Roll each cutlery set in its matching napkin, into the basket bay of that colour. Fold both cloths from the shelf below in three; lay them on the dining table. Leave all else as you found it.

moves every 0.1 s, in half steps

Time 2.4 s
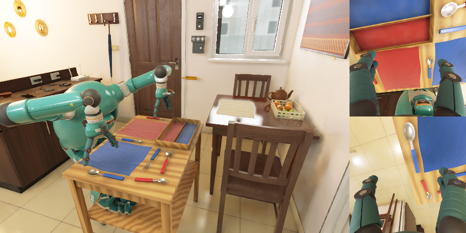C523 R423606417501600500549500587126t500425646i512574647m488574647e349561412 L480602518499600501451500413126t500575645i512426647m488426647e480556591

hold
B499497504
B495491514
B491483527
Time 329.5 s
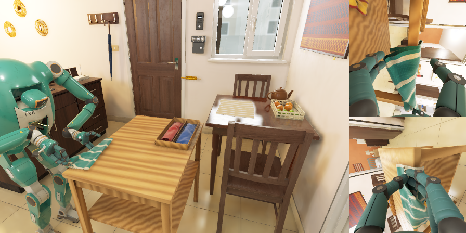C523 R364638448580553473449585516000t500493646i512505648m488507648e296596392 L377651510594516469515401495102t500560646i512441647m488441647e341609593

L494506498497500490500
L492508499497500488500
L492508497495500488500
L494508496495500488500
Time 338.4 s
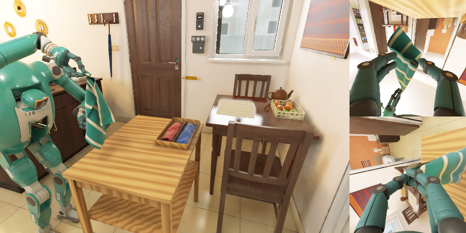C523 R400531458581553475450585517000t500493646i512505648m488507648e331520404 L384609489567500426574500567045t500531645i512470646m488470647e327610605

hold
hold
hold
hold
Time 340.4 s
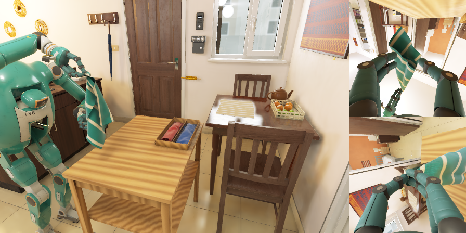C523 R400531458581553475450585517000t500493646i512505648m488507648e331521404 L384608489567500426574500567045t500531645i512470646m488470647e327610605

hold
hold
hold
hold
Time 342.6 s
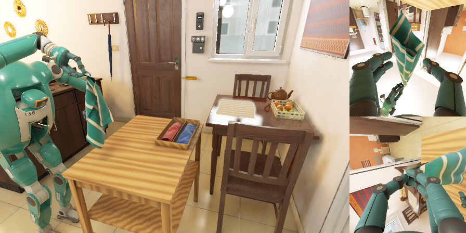C523 R400531458581553474450585517000t500493646i512505648m488507648e331521404 L391596492548500412588495548064t500541645i512460647m488460647e341593615

L522472498502516496500
L524476496502514498500
L526480494502510498500
L527488488500506498500
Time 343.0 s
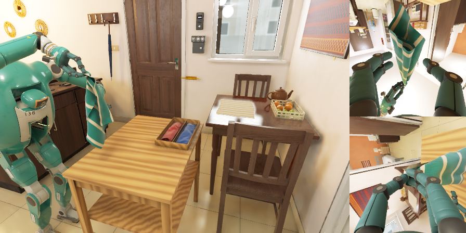C523 R400531458581553474450585517000t500493646i512505648m488507648e331521404 L396591491538500408592493538064t500541645i512460647m488460647e347586615

L527494482
L520498476
L514500471
L511502467
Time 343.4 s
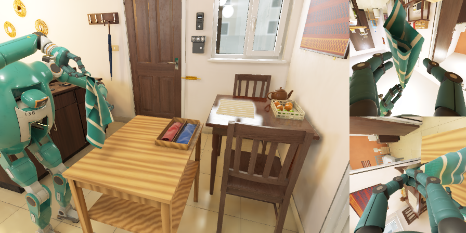C523 R400531458581553474450585517000t500493646i512505648m488507648e331521404 L401590486537499407593493537064t500541645i512460647m488460647e352586610

L509500467
L508500469
L504500476
L503500484
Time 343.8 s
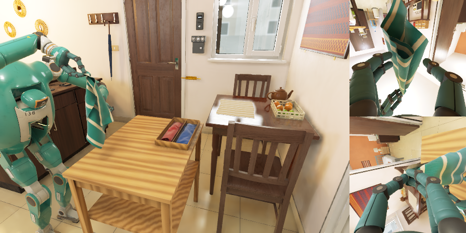C523 R400531458581553474450585517000t500493646i512505648m488507648e331521404 L403590480537499407592493537064t500541645i512460647m488460647e357587604

L503500490
hold
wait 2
Lt500495500i500505500m500505500
hold
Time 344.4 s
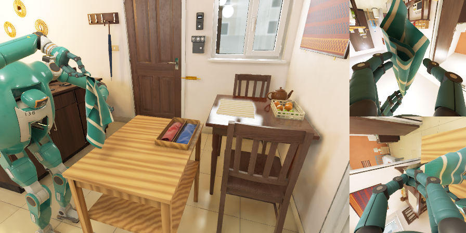C523 R400531458581553475450585517000t500493646i512505648m488507648e331521404 L403590478537500407592493537063t500541645i512460647m488460647e358586603

Lt500495500i500505500m500505500
Lt500495500i500505500m500505500
Lt500495500i500505500m500505500
Lt500495500i500505500m500505500
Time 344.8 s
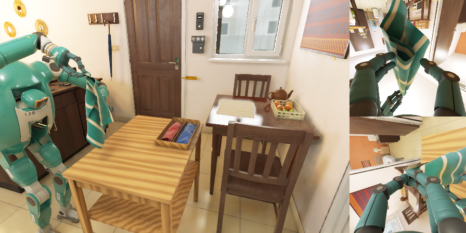C523 R400531458581553474450585517000t500493646i512505648m488507648e331521404 L403590478537500407592493537051t500534645i512466647m488467647e358586603

Lt500495500i500505500m500505500
Lt500495500i500505500m500505500
Lt500495500i500505500m500505500
Lt500495500i500505500m500506500
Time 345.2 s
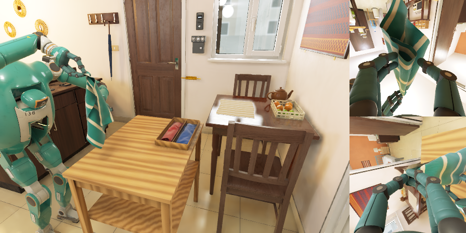C523 R400531458581553474450585517000t500493646i512505648m488507648e331521404 L403590478537500407592493537040t500528645i512472647m488472647e358586603

Lt500495500i500505500m500506500
Lt500495500i500505500m500506500
Lt500495500i500505500m500506500
Lt500496500i500505500m500506500
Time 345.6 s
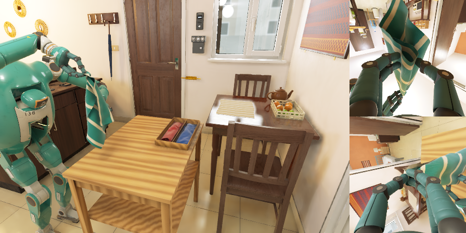C523 R400531458581553474450585517000t500493646i512505648m488507648e331521404 L403590478537500407592493537027t500523645i512478647m488479647e358586603

Lt500496500i500505500m500506500
Lt500496500i500505500m500506500
Lt500496500i500505500m500506500
Lt500496500i500505500m500506500
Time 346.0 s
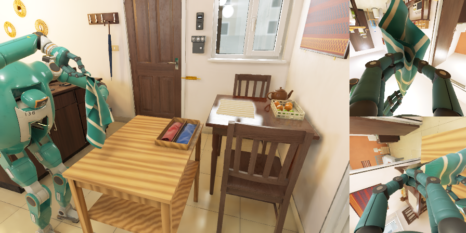C523 R400531458581553474450585517000t500493646i512505648m488507648e331521404 L403590478537500407592493537017t500518645i512483647m488486647e358586603

Lt500496500i500505500m500506500
Lt500496500i500505500m500506500
Lt500496500i500505500m500506500
Lt500496500i500505500m500506499
